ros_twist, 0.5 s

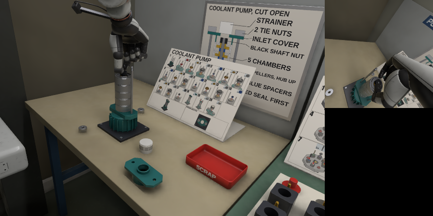R 532 -80 227, 1 0 -100, 83 56 0, 10, tips 25 44 155, 25 89 156, 9 62 106, -14 57 94, -30 56 85. Base. Camera 46 -711 457, 68 61 -41, 69 -72 7

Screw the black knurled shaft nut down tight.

twist: {linear: {x: 0.000, y: 0.000, z: -0.002}, angular: {x: -0.01, y: 0.00, z: 0.87}}
gripper: {position: 0.009}
thumb: {thumb_x: 0.000, thumb_y: 0.000, thumb_z: 0.000}
index: {index_x: 0.000, index_y: 0.000, index_z: 0.000}
middle: {middle_x: 0.000, middle_y: 0.000, middle_z: 0.000}
ring: {ring_x: 0.000, ring_y: 0.000, ring_z: 0.000}
little: {little_x: 0.000, little_y: 0.000, little_z: 0.000}
cmd_vel: {linear: {x: 0.000, y: 0.000}, angular: {z: 0.000}}
